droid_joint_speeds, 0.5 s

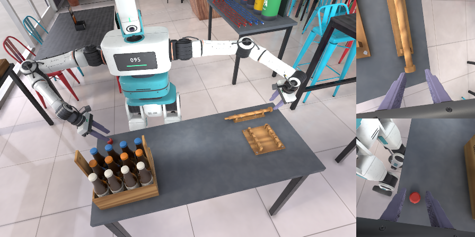R joints 89 77 -115 121 -74 54 111, 315 -223 65, -10 49 -87, 98 19 0, 48. L joints 107 94 -129 49 -88 90 -124, 141 759 76, -34 -7 -94, -92 -18 35, 48. Torso joints 351. Base. Camera 1031 239 936, -68 -5 -73, 1 100 -7

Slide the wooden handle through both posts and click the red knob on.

[0.01, -0.06, -0.13, -0.05, -0.01, -0.11, -0.05, 0.62, -0.10, -0.09, -0.18, -0.08, 0.24, -0.16, -0.01, 0.62, 0.002, 0.000, 0.000, 0.000]
